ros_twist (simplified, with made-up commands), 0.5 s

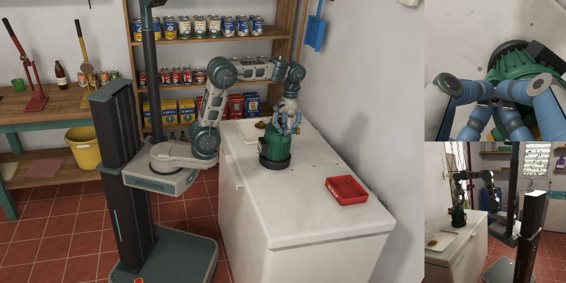R 524 213 218, 0 0 -100, -32 95 0, 12, tips 0 -15 157, 15 0 157, 0 16 158, -16 0 158. Base. Camera 589 -1018 927, -25 80 -54, 95 31 1

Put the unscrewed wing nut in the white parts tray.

twist: {linear: {x: 0.001, y: 0.000, z: 0.014}, angular: {x: 0.00, y: 0.00, z: 0.00}}
gripper: {position: 0.000}
thumb: {thumb_x: 0.000, thumb_y: 0.000, thumb_z: 0.000}
index: {index_x: 0.000, index_y: 0.000, index_z: 0.000}
middle: {middle_x: 0.000, middle_y: 0.000, middle_z: 0.000}
ring: {ring_x: 0.000, ring_y: 0.000, ring_z: 0.000}
cmd_vel: {linear: {x: 0.000, y: 0.000}, angular: {z: 0.000}}
